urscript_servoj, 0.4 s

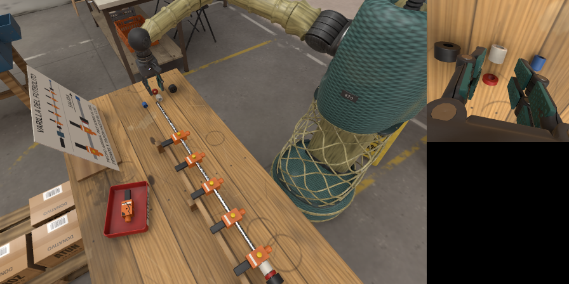R joints 140 77 34 94 99 83 -68, 656 -674 72, 0 0 -100, 98 -18 0, 44. Torso joints 565. Base. Camera 983 157 734, -38 -48 -79, -75 66 -4
servoj([2.4406, 1.3443, 0.6020, 1.6363, 1.7305, 1.4537, -1.1911])
rq_move(154)
set_torso([0.565])
set_base([0.000, 0.000, 0.0000])

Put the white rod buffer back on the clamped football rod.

servoj([2.4351, 1.3461, 0.6000, 1.6314, 1.7313, 1.4472, -1.1976])
set_base([0.000, 0.000, 0.0001])
